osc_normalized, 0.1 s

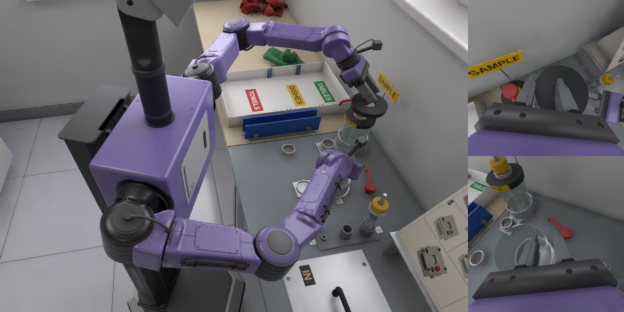R 556 253 139, 40 66 -63, 87 -49 4, 30. L 574 408 307, 70 -15 -69, -20 -98 0, 39. Base. Camera 346 -527 962, -15 66 -74, 97 23 0

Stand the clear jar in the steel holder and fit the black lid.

[0.000, -0.009, 0.074, 0.000, 0.000, 0.000, 0.37, -0.001, -0.005, -0.005, 0.000, 0.000, 0.000, 0.26, 0.000, 0.000, 0.000]
